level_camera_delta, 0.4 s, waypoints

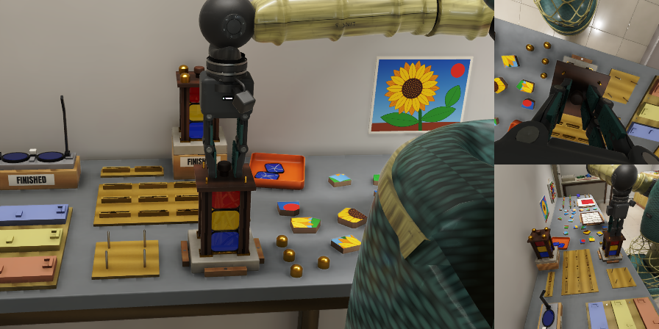R -22 449 1045, 0 100 -1, -99 0 -12, 29. Base. Camera 1426, 1 40 92, 100 -3 0

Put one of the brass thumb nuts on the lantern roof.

R522465497500495500504 B500500500
